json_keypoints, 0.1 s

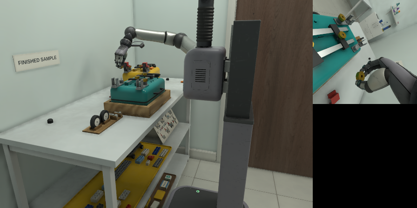R 531 -156 963, 21 0 -98, 0 100 0, 18, tips 13 23 104, 20 55 105, 5 52 105, -8 36 47. Base. Camera -98 977 1153, 33 -89 -31, -94 -34 -1
{"arm": {"points": [506.0, -155.6, 1080.3, 531.1, -175.1, 963.1, 531.1, -137.3, 962.9], "thumb": [12.5, 23.3, 104.1], "index": [20.0, 55.0, 105.1], "middle": [5.1, 52.3, 105.0], "ring": [-8.3, 35.5, 47.1]}, "base": [0.0, 0.0, 0.000]}

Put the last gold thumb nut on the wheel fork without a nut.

{"arm": {"points": [471.2, -92.7, 1073.1, 498.4, -95.9, 955.7, 491.2, -74.0, 955.7], "thumb": [13.4, 35.2, 100.6], "index": [19.0, 49.0, 103.3], "middle": [5.0, 46.8, 103.0], "ring": [-8.3, 35.6, 47.0]}, "base": [0.0, -0.1, 0.000]}
